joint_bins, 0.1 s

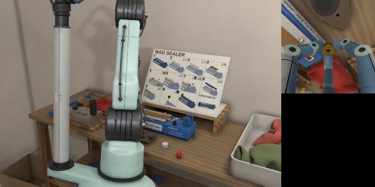R joints -21 10 117 -6 43 -76, 367 147 112, 1 0 -100, -20 98 0, 20, tips 0 -18 146, 16 9 146, -15 9 146. Torso joints 204. Base. Camera -791 -347 665, 87 33 -35, 35 -94 -1

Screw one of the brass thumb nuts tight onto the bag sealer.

138 127 124 131 132 88 9 128 128 128 128 128 128 128 128 128 128 128 128 128
